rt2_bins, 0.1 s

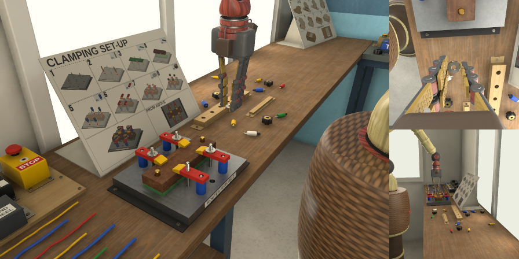R 428 28 140, 1 -2 -100, 100 9 1, 22. Base. Camera 7 630 460, 59 -65 -49, -75 -67 -1

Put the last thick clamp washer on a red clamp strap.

0 123 150 128 128 128 128 230 128 128 128
